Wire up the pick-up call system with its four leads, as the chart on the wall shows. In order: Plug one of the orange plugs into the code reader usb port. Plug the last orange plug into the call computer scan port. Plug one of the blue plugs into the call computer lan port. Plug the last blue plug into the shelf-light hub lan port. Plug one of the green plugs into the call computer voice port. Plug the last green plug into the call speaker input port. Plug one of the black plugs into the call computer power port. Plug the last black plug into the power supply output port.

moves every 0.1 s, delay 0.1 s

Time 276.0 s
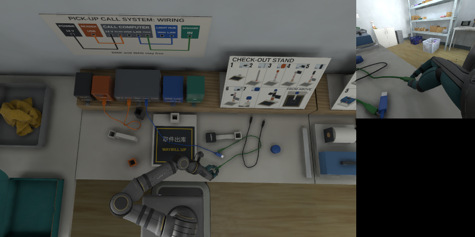C577 R552820255566567534545501411000t513529604i515546605m505537553e448766219

R503515496
hold
hold
hold
hold
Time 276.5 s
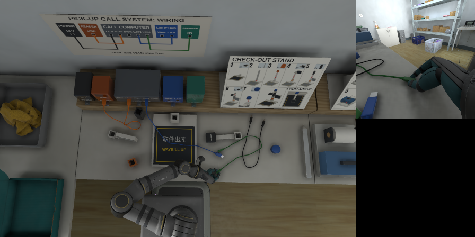C577 R554825252566567535547500412000t513529604i515546605m505537553e448768219

Rt504516494m500501499
hold
R500500501
hold
hold
hold
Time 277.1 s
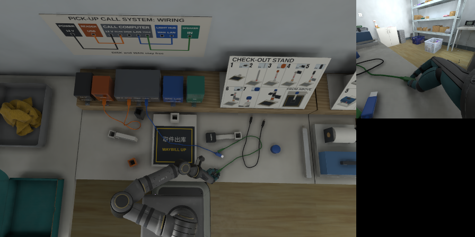C577 R554826252566567535547500412000t513529604i515546605m505538553e448768219

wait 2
Rt503510497i500490496
R501499500t501502499i500498499
Rt500499500i501501500
R501496501t499499500i501501500
R501488502t499498500i500501500
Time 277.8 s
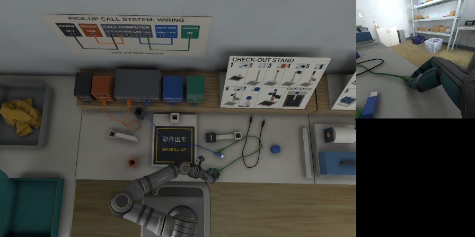C577 R554825252566567535547500412003t514528604i515548606m505538553e448767219

R500479504500501500500t500498500i500502500
R500477511500507501500t500493500i499508500m500499502
R499480518499513502500i499509500m500499506
R499487524499519503500t500496500m500498506
R499492526499522504500i499503499m500499506
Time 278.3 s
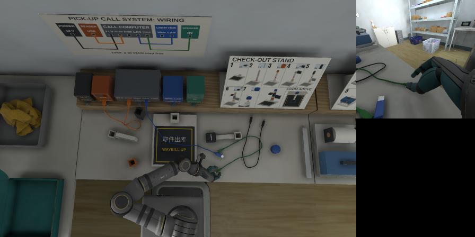C577 R553819255567568531542500409012t513522604i514555606m505537555e448765221

R499495527499523504500m500500504
R499497527499523504500i499500500m500500503
R499497528499523504500
R500497528500524504500m500500501
R500497527500524505500
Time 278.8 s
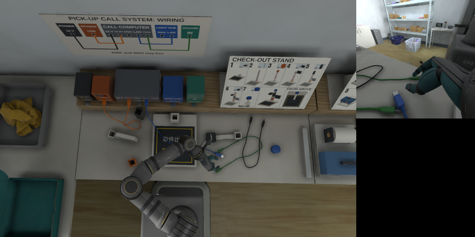C577 R553817265569572508512500401014t513521604i513558605m505536562e458766237

R500497527500523505500
R500497527501523505500
R500497525501522504500
R501498518501516503500
hold
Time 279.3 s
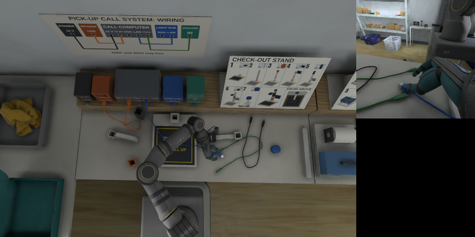C577 R552815275564576486478500402014t513521604i513558605m505536562e474766251

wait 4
R500499500
hold
hold
hold
R509507496
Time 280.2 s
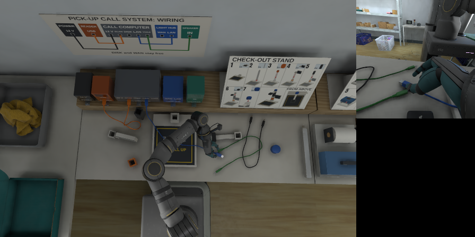C577 R552815277562577482471500404014t513521604i513558605m505536562e479766254

R518515491
R524521488
R525522488
R518519492
R510516495e506512503
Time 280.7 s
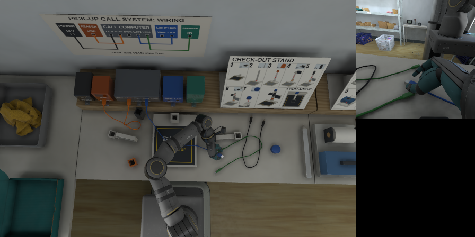C577 R558821274562577481471500404014t513521604i513558605m505536562e481768255

R502512499
R497508501
R493504503
R490501505
R487500507
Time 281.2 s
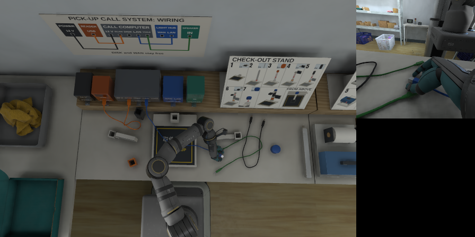C577 R560825273562577482471500404014t513521604i513558605m505536562e482771255

R487500507
R490500505
hold
hold
hold
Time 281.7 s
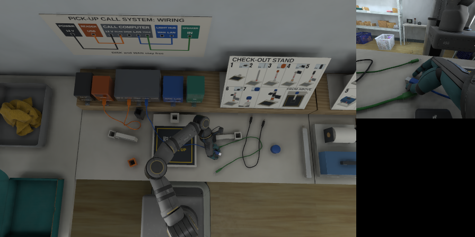C577 R555825276562577482471500404014t513521604i513558605m505536562e480771255

hold
R499499504500500501500
R496499507501500503500
R493499509501500504500
R491500507501501504500
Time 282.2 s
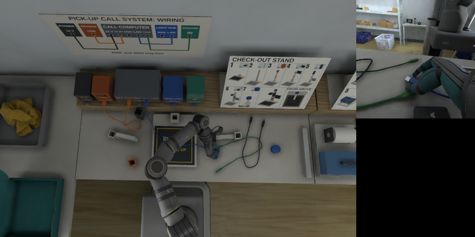C577 R554825277561577482471500404014t513521604i513558605m505536562e481771255

R493500505501501503500
hold
hold
hold
hold
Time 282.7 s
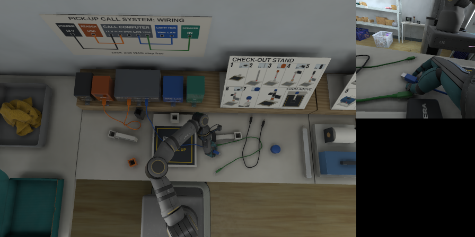C577 R552825279558580482470500404014t513521604i513558605m505536562e481770255

Rt500502500i500496500
Rt500504500i500495500
Ri500494500
Rt499504500i500494500
Rt499503500i500494500
Rt500503501i501494500
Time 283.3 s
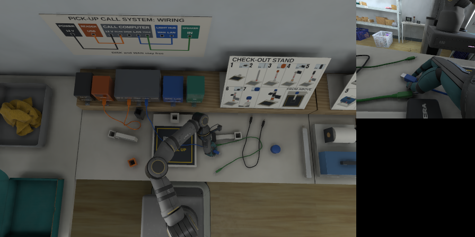C577 R552825279558580482470500404007t513525604i513552606m505536562e481770255

Rt500503499i501494498
Rt501510496i502488495m500500498
Rt501517493i503483492m500500497
Rt501513496i502489496
Rt501508498i501494498m500500497
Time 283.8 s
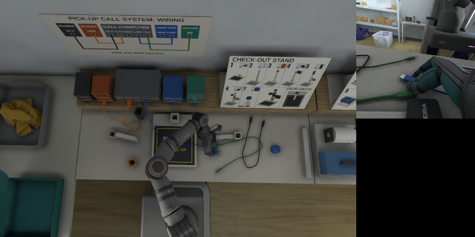C577 R552825279558580482470500404004t513526604i514548605m505536560e481770255

hold
Rm500500497
hold
hold
R498488500500498500500m500500498
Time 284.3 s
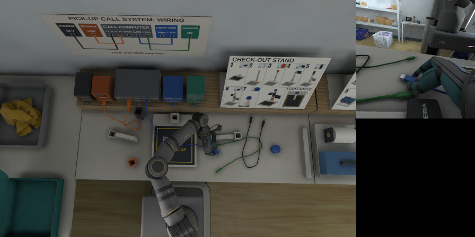C577 R552825279558580482470500404005t513526604i514549605m505537556e481770255

R495476501500496500500
R489466502500490500500
R484465503500483500500m500501498
R480466504500478500500
R477468506499476500500
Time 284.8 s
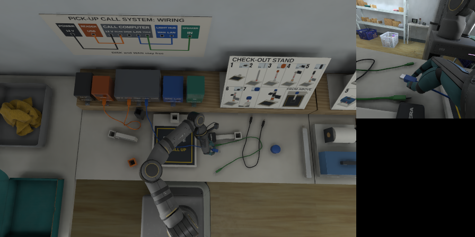C577 R548815280559580490483500402005t513526604i514549605m506537554e476765252

R476471510499476500500t501510498i501491497
R475475515499476500500t501508498i501493497e472490474
R477479519500476500500
R479483521500475501500
R482487522500475501500t501507498
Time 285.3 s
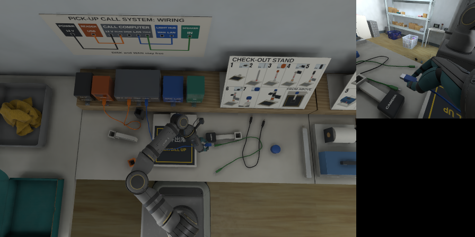C577 R538805285559580510517500401005t513526604i513549605m506538553e463759242

R483490523499475501500
R484492524499476501500
R485493525499476501500
R485494526500475501500
R486495526500475501500
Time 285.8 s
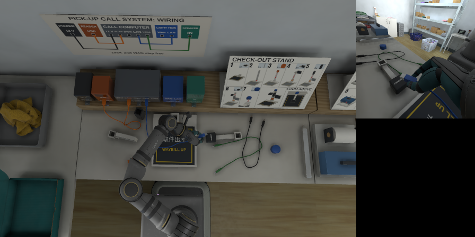C577 R531801295551581528549500413005t513526604i513549605m506538553e458755235

R485495526500475501500
R485495525499475501500
R484494524499475501500
R483494524499475501500
R482494523500475501500
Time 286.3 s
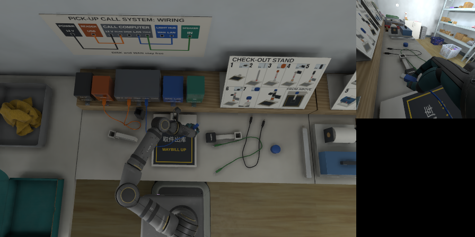C577 R524799306537582543576500435005t513526604i513549605m506538553e455752230

R481493523500475501500
R479493521500475501500
R478492519499476501500
R476493517499476501500
R476492515499475500500
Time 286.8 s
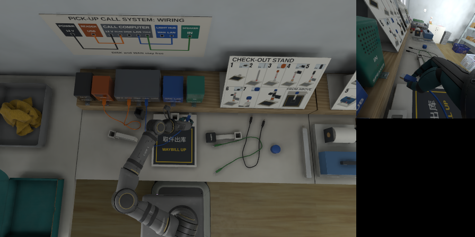C577 R515796315520583552594500465005t513526604i513549605m506538553e454747226

R476493515499475500500
R477493517499476500500
R481495522499482501500
R487498526
R493500521500495501500
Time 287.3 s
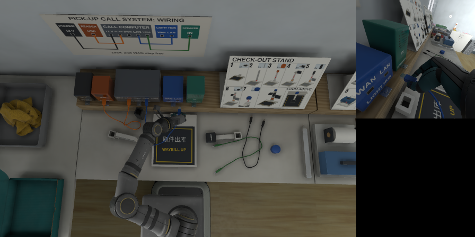C577 R505794322503584554600500496005t513526604i513549605m506538553e456740222

R497500513
Rt501510497i501491497
Rt501508498i501493498
hold
hold
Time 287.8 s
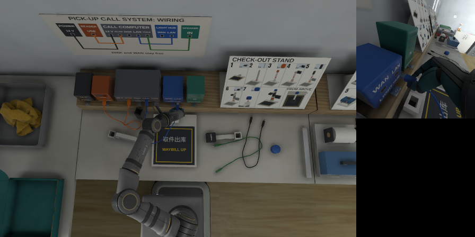C577 R503794327501584555600500498005t513526604i513550605m506538553e457740225

hold
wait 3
R501500502503498498500
R501501503506496497500
R501501505509494496500
R500501505510494497500
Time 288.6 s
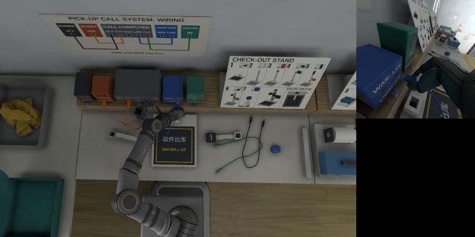C577 R504794327501582557600499500005t513526604i513550605m506538553e456741225

R501501506507496498500
R501502506504498499500
R501501506
R501501505
R500500505
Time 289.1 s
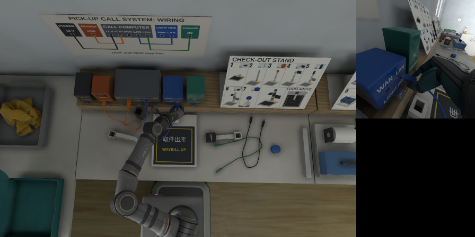C577 R503795330500577564600496505005t513526604i513550605m506538553e455743224

R500500505
hold
Rt501509497i501490497
Rt502511496i502489496
Rt502513496i502487496
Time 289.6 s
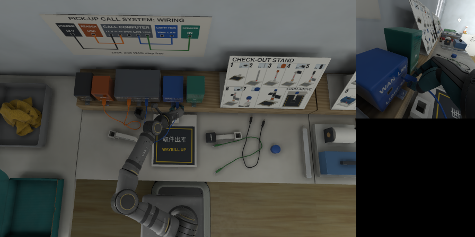C577 R503795331500577564600496505005t513527604i513550605m506538553e455744225

Rt503514495i503485494
Rt503516494i503483493
R500500503t504526488i505473486
R499499506498499500500t506535480i508465477
R498499509497499500500t505536479i508465476
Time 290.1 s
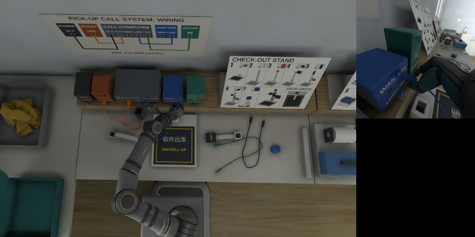C577 R503795331500577564600496505003t513528603i513549605m506538553e455744225

R496500512t506536479i509464476
R495501513i509463475
R494502513t506535479
R494502514
R494503513
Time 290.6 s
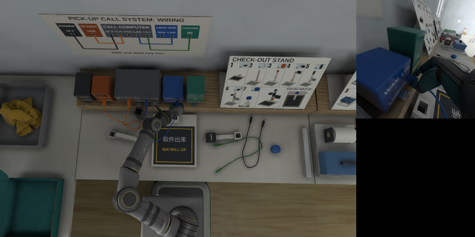C577 R503794333501579562600496505002t513530603i513550605m506538553e456745227

R494502512500499500500
R496502512t506533481i509461474
R498501510
R500501507
R502500504
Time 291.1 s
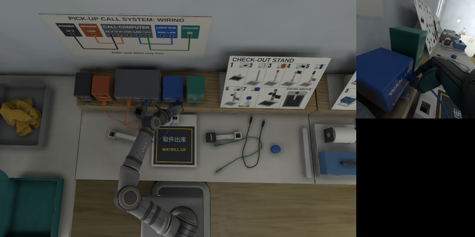C577 R502795334501579561600495504001t510532602i513552606m506538553e457746229

R503500503
R503500502
hold
hold
hold
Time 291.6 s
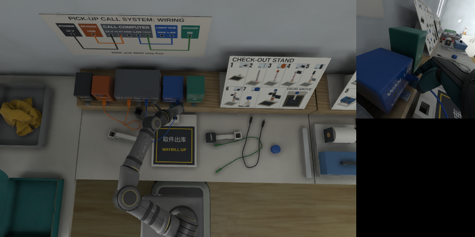C577 R503794334500579561600496505002t511530603i513551606m506538553e457744228

R501500501
R501500498
hold
hold
R502500499t504528485i507466480m500500499
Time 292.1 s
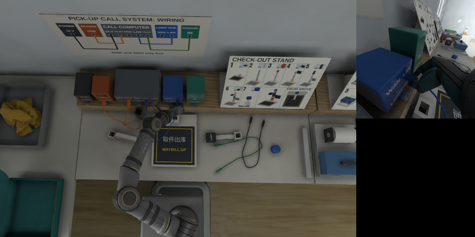C577 R503795334500579561600495505002t512530603i513551606m506538553e456744227

Rt502522490i505472486m500501498
Rt501515494i504479491
Rt501517493i504478490
Rt500509497i502488496m500500501
R501500500t500501500i501500500
R501499501t500500499i500501500
Rt500500499i500502500
R501493497t500499500i500502500
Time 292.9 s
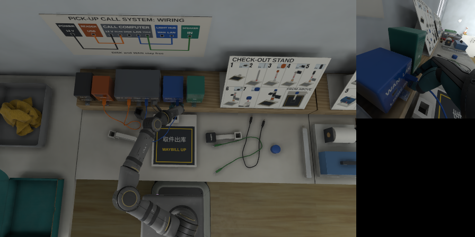C577 R503795334500579561600495505006t512527603i513553606m506538552e457744227

R501484490t500498500i500502500
R511476482501501500500t501493501i500506500m500500502
R527472478502503501500t501492501m500498506
R545478476502505501500t501495501m500499505
R558491476503506501500m500500505
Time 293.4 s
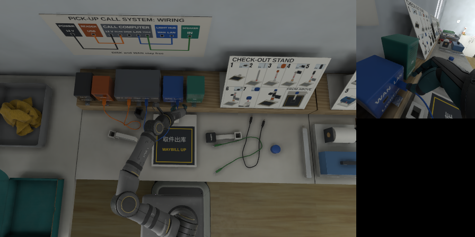C577 R507787328501578562600496504015t513520604i513559606m506537556e457740223

R563505477503507501500m500500505
R565517478503507500500
R566522480503507500500
R566524482503507500500
R568522484503507500500
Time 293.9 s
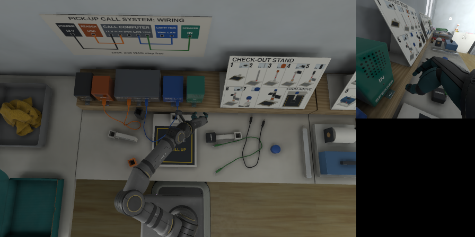C577 R533791320506575565600497495017t513519604i513560606m506537562e462733225

R568520485503507500500
R569519485503507501500
R569518485504507501500
R569517485504507500500
R569517485504507500500
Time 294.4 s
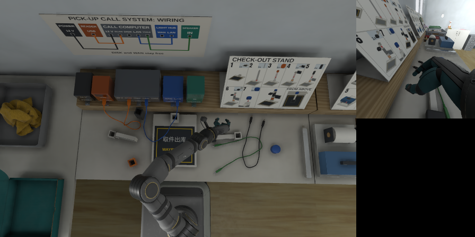C577 R560799314512572568599498485017t513519604i513560606m506537562e475730237

R569517485503507500500
R569517485503507500500
R569517485503507500500
R568518485504507500500
R567518486504507500500
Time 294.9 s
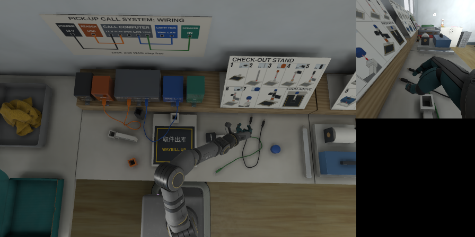C577 R589806308519569570597498475017t513519604i513560606m506537562e497729248

R565519487504506500500
R556521490503506500500
R541526495502505500500
R524524500
R510517501501502500500
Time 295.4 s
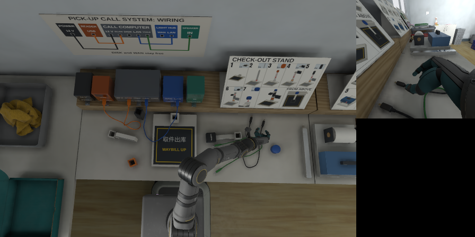C577 R612814304525566571594500467017t513519604i513560606m506537562e518736252

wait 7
R500499500
hold
hold
hold
hold
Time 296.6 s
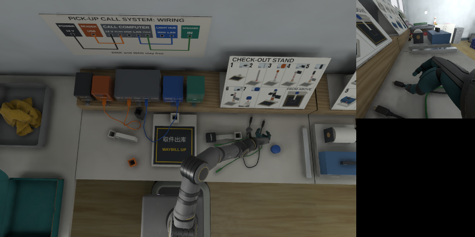C577 R613817304526566571594500466017t513519604i513560606m506537562e520740254

hold
R504507510
R507514519500499500500
R510519525
R509519524501498500500
R508517519
R505514514
